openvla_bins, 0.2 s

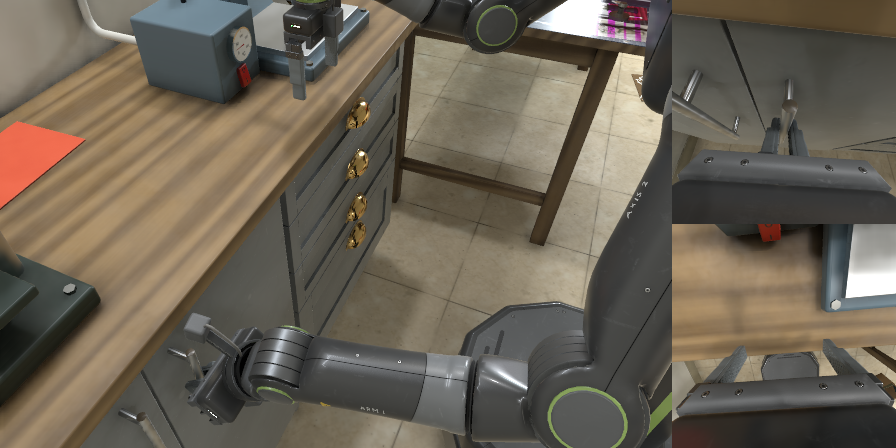R -33 -251 881, 2 71 71, 42 -65 64, 110. L -186 214 716, -63 30 72, 42 -65 64, 12. Camera 1344, -2 -71 -71

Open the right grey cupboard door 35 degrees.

128 128 128 128 128 128 255 138 130 126 128 122 122 1
